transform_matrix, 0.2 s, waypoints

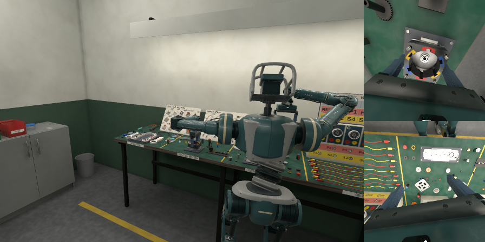R 311 -168 308, 0 0 -100, 0 100 0, 110. L 452 446 54, 6 1 -100, -96 26 -5, 90. Base. Camera -1064 225 611, 95 21 -23, 22 -98 2
right matrix: -1.000 0.000 -0.001 0.311 0.000 1.000 -0.001 -0.168 0.001 -0.001 -1.000 0.308; gripper: 0.110
left matrix: -0.257 -0.965 0.059 0.452 -0.966 0.258 0.013 0.446 -0.028 -0.054 -0.998 0.054; gripper: 0.090
base: 0.000 0.000 0.000

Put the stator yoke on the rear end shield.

right matrix: -1.000 0.000 0.000 0.310 0.000 1.000 0.000 -0.168 0.000 0.000 -1.000 0.308
left matrix: -0.253 -0.966 0.060 0.451 -0.967 0.255 0.013 0.445 -0.028 -0.054 -0.998 0.051; gripper: 0.078
